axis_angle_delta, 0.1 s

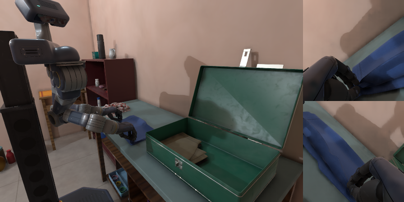R 304 -233 27, 33 7 -94, 92 21 34, 0, tips 14 51 120, 22 55 125, 5 56 124, -13 51 122, -28 54 109. L 373 42 27, 53 0 -85, -85 0 -53, 0, tips 16 -44 122, 20 -59 125, 5 -58 125, -12 -52 122, -28 -54 109. Base. Camera -27 -923 450, 55 79 -28, 81 -58 -3

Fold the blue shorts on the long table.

right position: 0.0 0.0 0.0; rotation: -0.25 0.96 0.10 0.1; gripper: 0.0; thumb: 0.3 0.8 -0.4; index: -0.1 -1.0 -0.4; middle: 0.0 -0.3 -0.1; ring: 0.0 0.3 0.0; little: 0.0 0.3 0.0
left position: 0.0 0.0 0.0; rotation: -0.04 0.81 0.58 0.1; thumb: 0.1 -1.4 -0.6; index: 0.0 1.2 -0.4; middle: 0.0 0.6 -0.3; ring: -0.1 -0.3 0.0; little: 0.0 -0.3 0.0
base: 0.0 0.0 0.0
